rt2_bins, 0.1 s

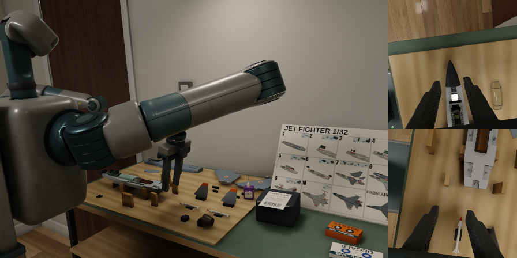R 451 -128 898, 1 22 -97, 100 0 1, 51. L 495 306 917, 0 6 -100, 100 1 0, 43. Base. Camera -350 -816 1315, 80 57 -20, 57 -82 -6

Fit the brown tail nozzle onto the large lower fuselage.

0 123 111 125 123 128 128 154 128 128 128 128 128 128 170 128 128 128
